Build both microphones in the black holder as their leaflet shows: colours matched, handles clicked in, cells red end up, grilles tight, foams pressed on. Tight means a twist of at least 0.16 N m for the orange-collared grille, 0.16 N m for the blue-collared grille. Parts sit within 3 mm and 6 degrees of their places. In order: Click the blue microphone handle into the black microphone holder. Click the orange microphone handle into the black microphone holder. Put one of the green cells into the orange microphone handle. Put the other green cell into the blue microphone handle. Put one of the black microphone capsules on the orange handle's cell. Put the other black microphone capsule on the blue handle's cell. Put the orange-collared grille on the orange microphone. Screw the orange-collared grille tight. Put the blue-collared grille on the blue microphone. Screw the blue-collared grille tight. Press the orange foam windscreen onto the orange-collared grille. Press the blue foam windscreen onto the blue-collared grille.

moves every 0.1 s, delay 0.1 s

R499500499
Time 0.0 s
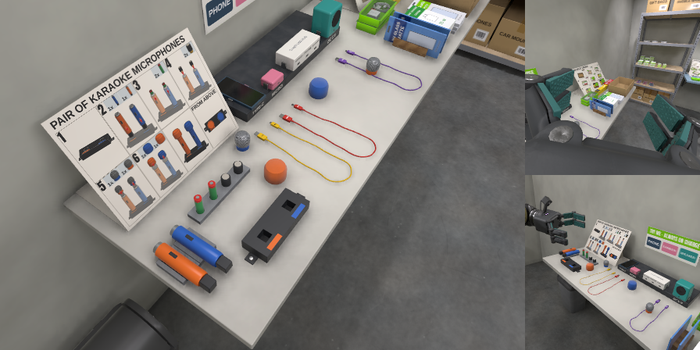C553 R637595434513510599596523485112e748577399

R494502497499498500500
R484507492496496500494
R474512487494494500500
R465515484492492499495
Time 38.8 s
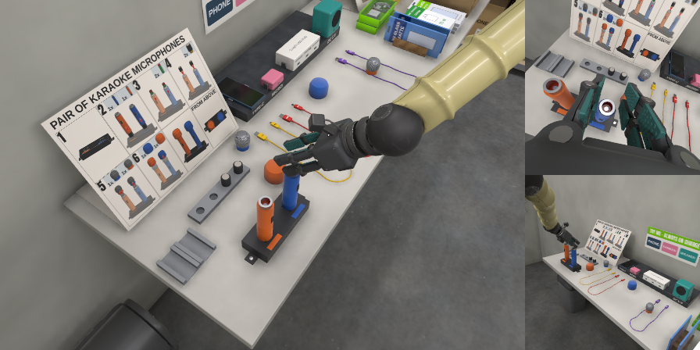C553 R519659381435569532545501589034e651555399

R469510515499505498503
R463518518499506498500
R461522520499507497500
R463524520499507497500
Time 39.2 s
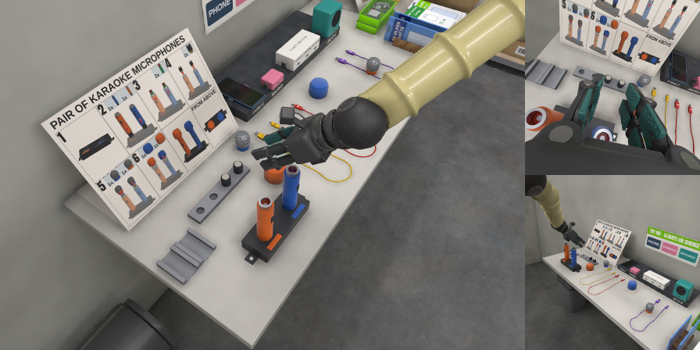C553 R504664388440572536552501585037e634559394

R463527518499506498500
R465530518499506498500
R468530517499506498500
R473527514499506499500
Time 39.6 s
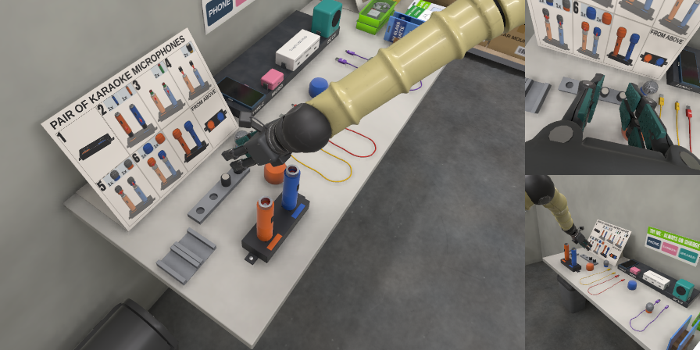C553 R490674395447575539559500581037e621567392

R478525510500505499500
R487521506
R495516503
R499508501
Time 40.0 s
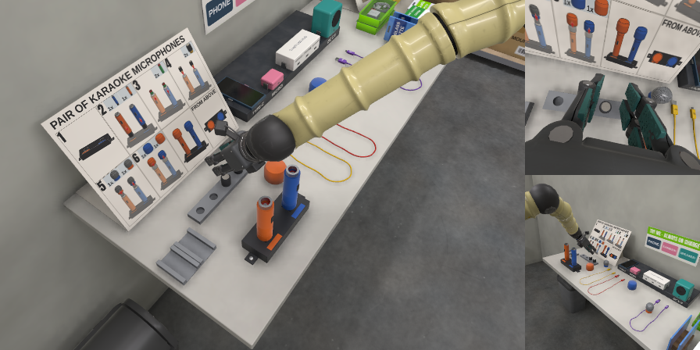C553 R481686400451577542564500576037e610577390

hold
R500500500
hold
R500501500
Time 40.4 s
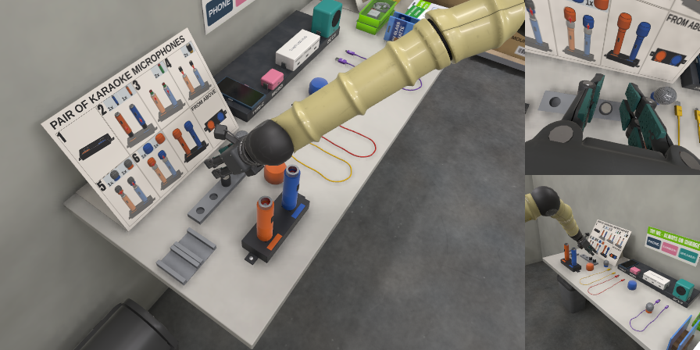C553 R480688400451576542564499577037e609579390

R501507499499500500500
R501514498
R501517499
R500517500
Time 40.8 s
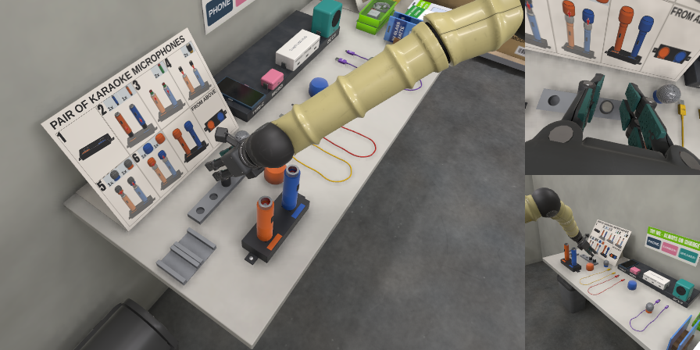C553 R481692400451577541564500576037e608582390

R500514500
R500511499
hold
hold
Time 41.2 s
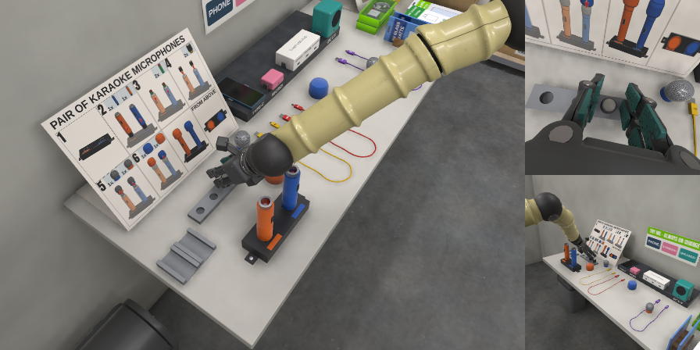C553 R481698400451577541564500577037e607585391

hold
R500500500500501500463
hold
hold
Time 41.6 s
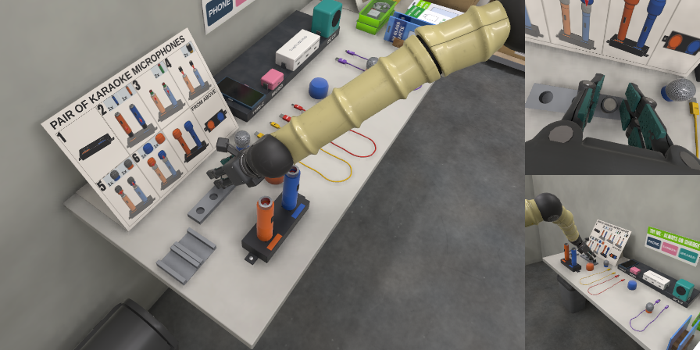C553 R481697400451576542565500576036e607585391

hold
hold
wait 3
R500488499
R501477497
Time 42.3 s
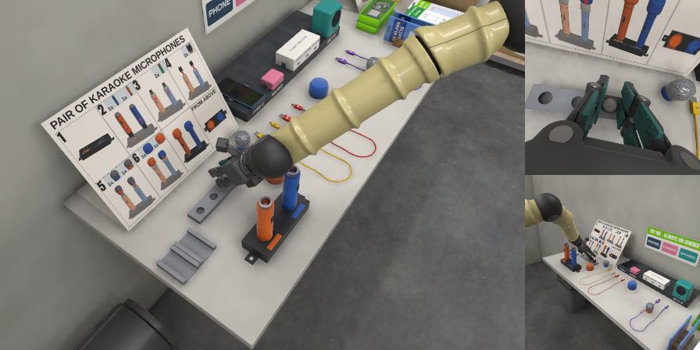C553 R481698400451576542565500576023e607585391

R505467490500499500500
R508464482
R511461475e512467492
R513460470e513465490
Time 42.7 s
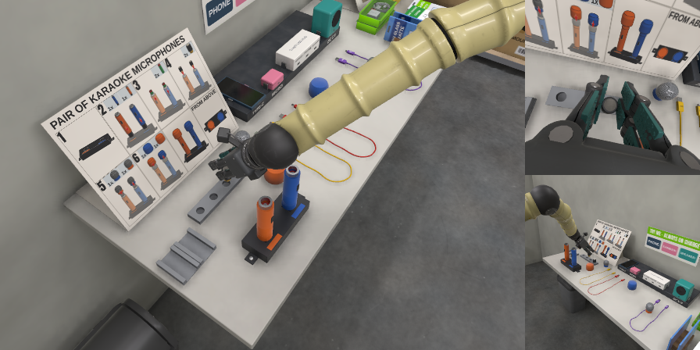C553 R483683395450576541564500577023e612572389

R514461466e513467489
R515464465499499499500e513468489
R516466463
R516469462
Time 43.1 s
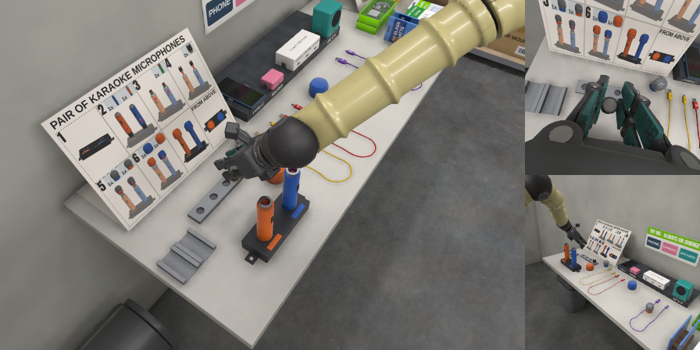C553 R489666380450576541564501577023e618558384

R515475465500499500500
R513479469
R510485477
R507490484
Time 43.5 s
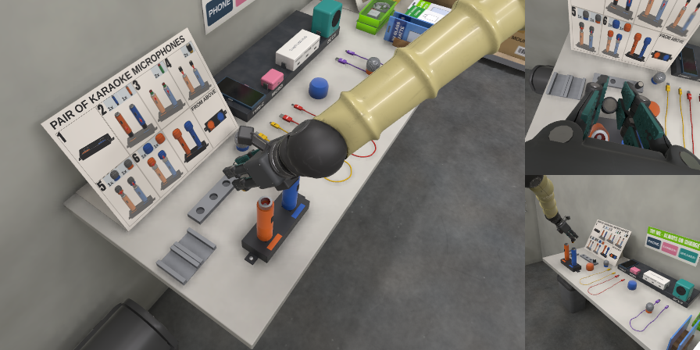C553 R495657367449576540563501578023e621551381

R503495491
hold
hold
hold
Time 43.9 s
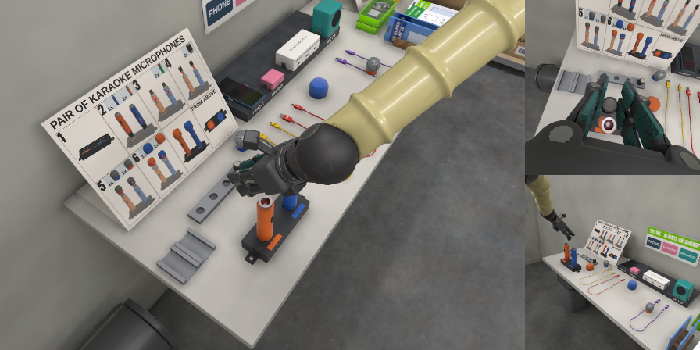C553 R497654363449576540563501578023e622548379

R508501497
R516502495
R519503495501500499500
R516505495
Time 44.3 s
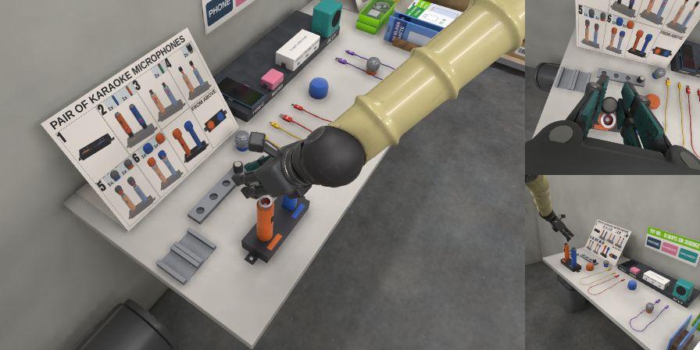C553 R500654362449576540563501578023e624547379

R509507496
R502508499
R500510500
R500510499
